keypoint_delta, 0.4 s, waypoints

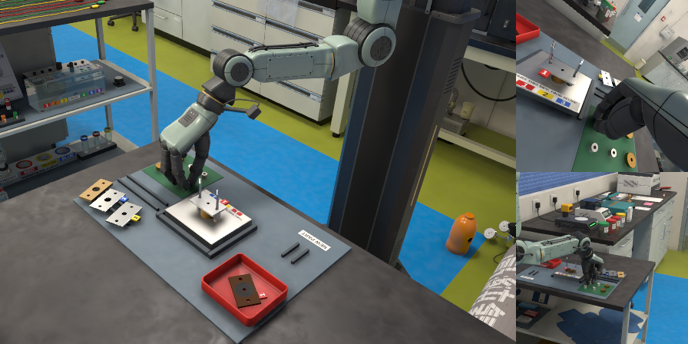R -111 613 869, 0 100 0, -80 0 -60, 2, tips 20 45 149, 31 66 150, 8 67 150, -13 48 74. Base. Camera 641, 4 56 83, 100 -8 0

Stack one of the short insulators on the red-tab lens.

R504462493497500497505500501t501508497i499495498m500496498r500501496 B500500500
